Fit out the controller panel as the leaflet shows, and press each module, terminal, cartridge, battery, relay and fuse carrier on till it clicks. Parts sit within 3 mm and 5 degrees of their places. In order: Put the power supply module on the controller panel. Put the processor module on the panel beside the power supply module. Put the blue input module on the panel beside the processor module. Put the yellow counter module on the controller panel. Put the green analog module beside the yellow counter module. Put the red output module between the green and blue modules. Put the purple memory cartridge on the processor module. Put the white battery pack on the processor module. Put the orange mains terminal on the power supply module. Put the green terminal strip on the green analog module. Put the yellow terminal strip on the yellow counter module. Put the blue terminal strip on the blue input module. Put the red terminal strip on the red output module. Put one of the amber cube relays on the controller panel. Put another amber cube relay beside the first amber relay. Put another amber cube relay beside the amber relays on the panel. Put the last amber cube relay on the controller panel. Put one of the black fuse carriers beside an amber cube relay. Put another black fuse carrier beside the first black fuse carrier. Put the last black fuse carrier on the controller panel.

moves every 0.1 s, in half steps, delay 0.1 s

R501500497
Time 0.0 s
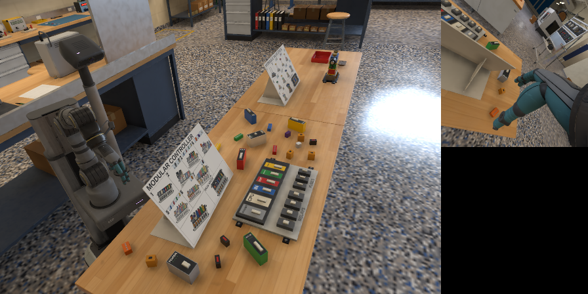C536 R400652424500600500571500430081t513490603i518589604m503590605e330639491

R501498497
R499490498e500490500
R499478498e500478500
R499464498e498464501
R501452497e500452500
R502440499e502444499
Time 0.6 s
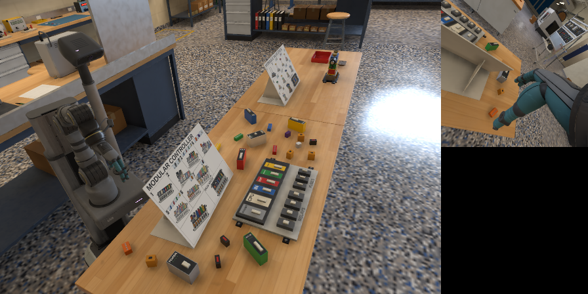C536 R400648424500600500571500430081t513490603i518589604m503590605e330635491

R502430499e505440497
R500430500e503440498
R499436498e502440499
R499440498e500440500
R501442497e500440500
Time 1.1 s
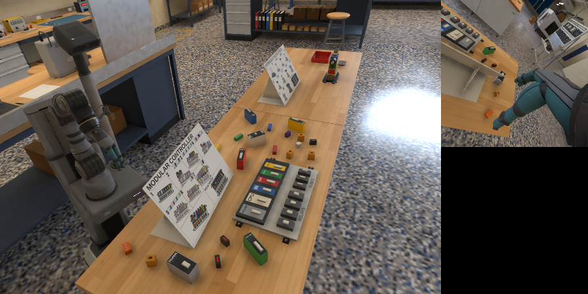C536 R400635424500600500571500430081t513490603i518589604m503590605e331624491

R501440497e500440500
R501438497e502440499
R501440497e500440500
R501440497e500440500
R502440499e500440500
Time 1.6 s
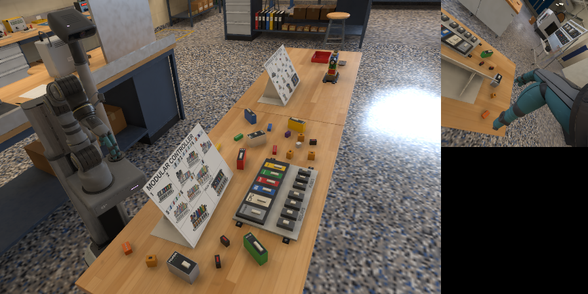C536 R400624424500600500571500430081t513490603i518589604m503590605e331612491

R500440500e500440500
R500442500e498442501
R499442498e498442501
R501444497e500442500
R501442497e500442500
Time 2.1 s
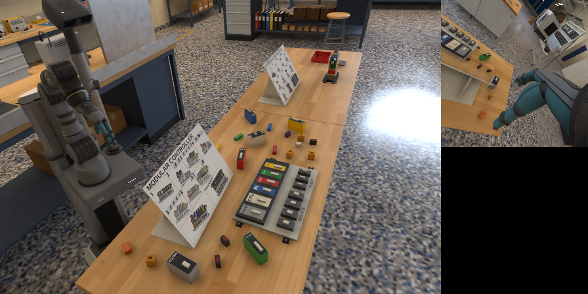C536 R400612424500600500571500430081t513490603i518589604m503590605e331601491

R501442497e500442500
R501442497e500442500
R499442498e500442500
R499444498e500442500
R499448498e498442501
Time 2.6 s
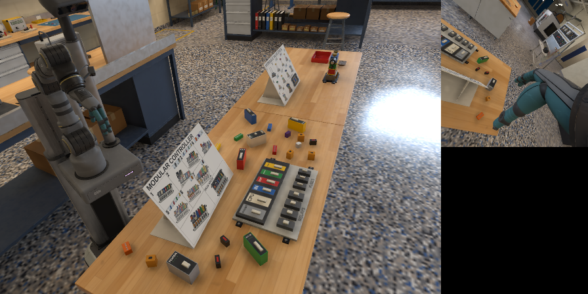C536 R400601424500600500571500430081t513490603i518589604m503590605e331590491

R501454497e495442503
R501466497e495456503
Re497472502
hold
hold
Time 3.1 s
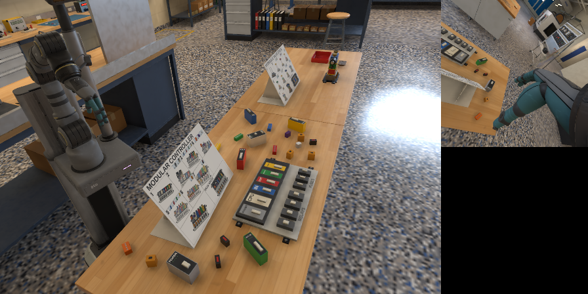C536 R400595424500600500571500430081t513490603i518589604m503590605e330582491

hold
E499500
E485505
E459515
E424528
E390541
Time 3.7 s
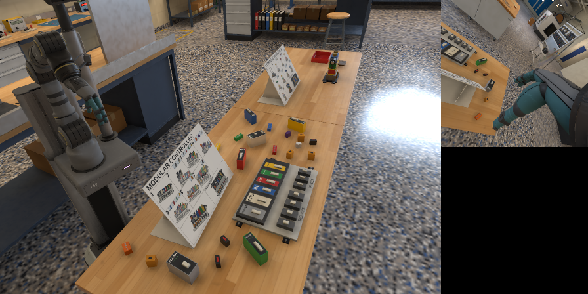C536 R400595424500600500571500430081t513490603i518589604m503590605e330582491

E365550
E354554
E358552
E377545
E408533
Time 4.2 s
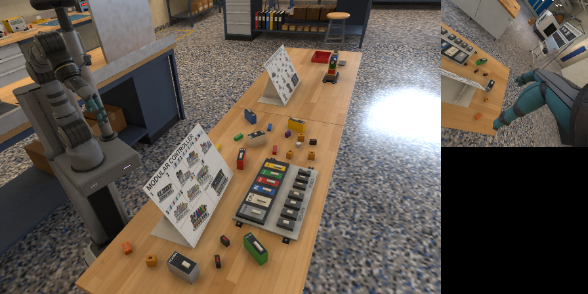C536 R400595424500600500571500430081t513490603i518589604m503590605e330582491

hold
hold
hold
hold
hold
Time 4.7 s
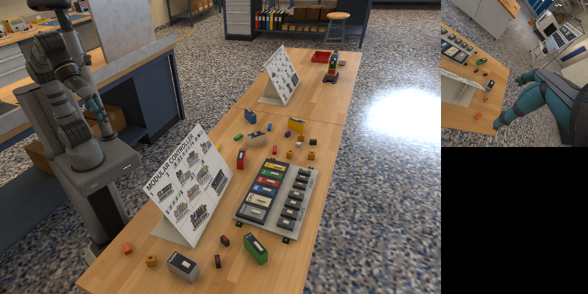C536 R400595424500600500571500430081t513490603i518589604m503590605e330582491

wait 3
B500497503
B500492508
B500486513
B500480517
B501475522
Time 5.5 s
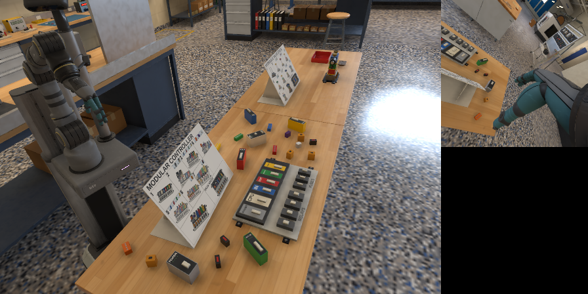C536 R399595424500600500573500432081t513490603i518589604m503590605e328582489

B501470528
B502465533
B502460537
B502455541
B502451545
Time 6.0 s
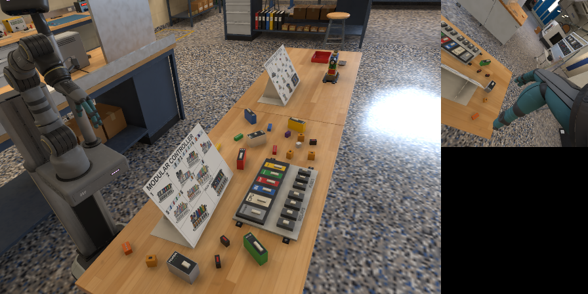C536 R395595418500600500581500441081t513490603i518589604m503590605e316582474

B502446549
B503442553
B504438556
B504435559
B504432563
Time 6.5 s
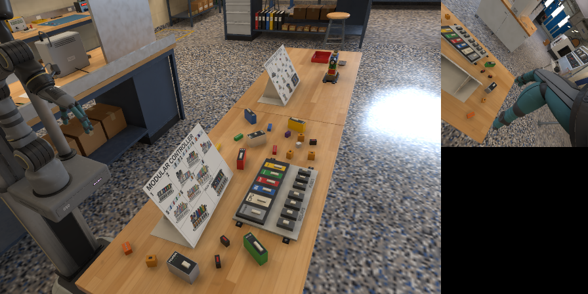C536 R391595411500600500590500455081t513490603i518589604m503590605e305582455

B505429566
B505427568
B505425569
B505423571
B506421572
